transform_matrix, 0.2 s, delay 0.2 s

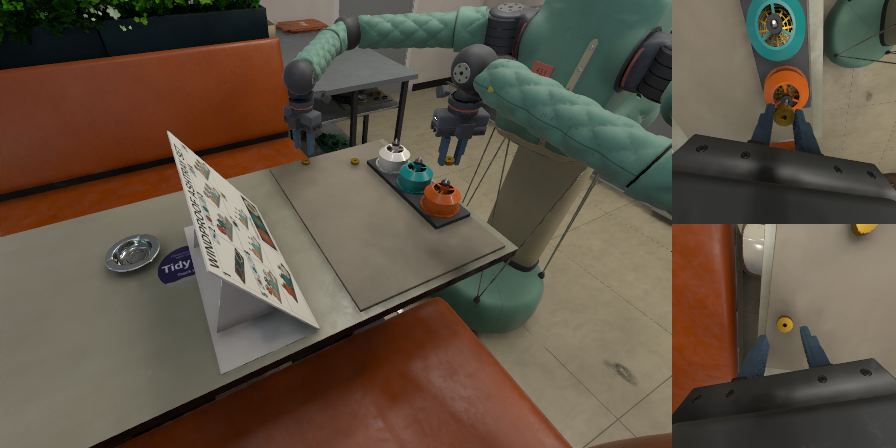R 789 -362 822, 0 0 -100, -26 97 1, 44. L 613 32 918, 0 0 -100, -87 50 0, 26. Base. Camera 1241 450 1351, -43 -60 -68, -82 57 1
right matrix: -0.966 -0.258 -0.002 0.789 -0.258 0.966 0.005 -0.362 0.001 0.005 -1.000 0.822; gripper: 0.044
left matrix: -0.497 -0.867 0.003 0.613 -0.867 0.497 -0.001 0.032 0.000 -0.003 -1.000 0.918; gripper: 0.026
base: 0.000 0.000 0.000

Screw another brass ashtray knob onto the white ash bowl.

left matrix: -0.482 -0.876 -0.001 0.611 -0.876 0.482 0.002 0.039 -0.001 0.001 -1.000 0.920; gripper: 0.000
